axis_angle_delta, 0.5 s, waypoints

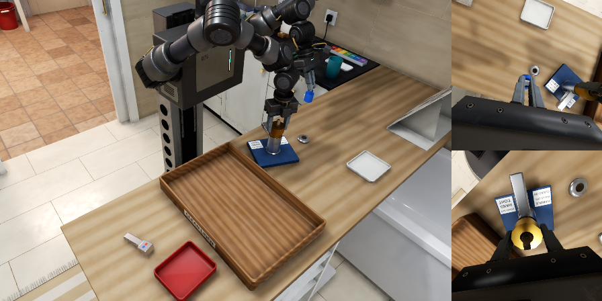R 474 0 986, 0 0 -100, 46 89 0, 55. L 458 218 1073, 43 2 -90, 4 -100 0, 9. Base. Camera 999 -842 1728, -51 54 -67, 70 71 5

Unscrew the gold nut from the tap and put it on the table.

right position: 0.1 0.0 0.4; rotation: 0.00 0.00 1.00 7.5; gripper: 4.5
left position: 0.0 0.0 0.0; gripper: 0.0
base: 0.0 0.0 0.0
